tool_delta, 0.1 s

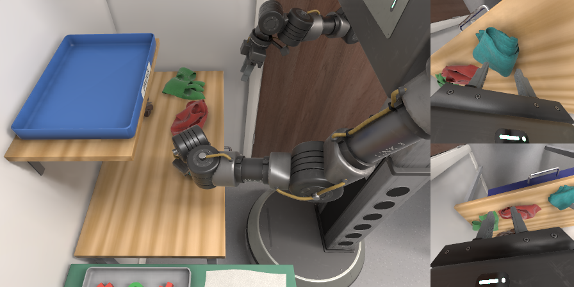R 85 621 785, -31 95 1, -2 0 -100, 36. L -89 731 494, -8 93 36, -64 23 -73, 56. Base. Camera 1557, -2 79 61, 100 2 0

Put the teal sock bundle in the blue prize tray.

R500500500 L503503515500500500500 B500500500
